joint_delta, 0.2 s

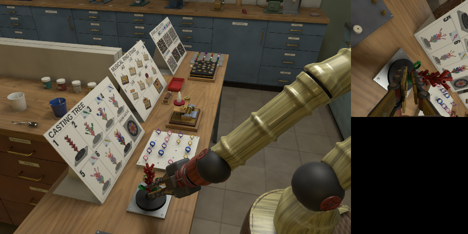R joints -21 -41 60 115 -69 30 29, 476 31 942, 62 -27 -74, 53 -56 65, 9. Torso joints 108. Base. Camera 281 589 1594, 19 -81 -55, -97 -23 0

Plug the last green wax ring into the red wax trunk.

R508500511494489493506491 B500500500
